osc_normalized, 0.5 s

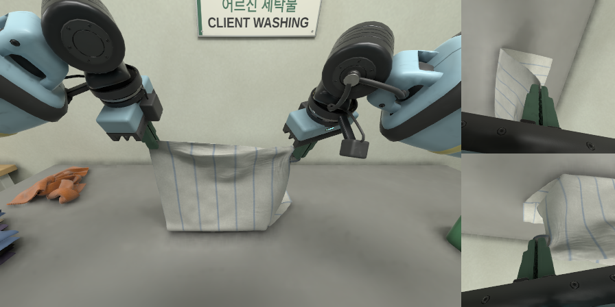R 605 -160 254, 54 1 -84, -29 94 -18, 2. L 594 167 284, 53 0 -85, 85 0 53, 2. Base. Head 0 24. Camera 245 0 413, 91 0 -41, 0 -100 0

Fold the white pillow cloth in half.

[0.200, 0.001, -0.003, 0.000, 0.002, -0.006, 0.96, 0.203, 0.000, -0.001, 0.000, 0.000, 0.000, 1.00, -0.209, -0.005, 0.005, 0.000, 0.000]
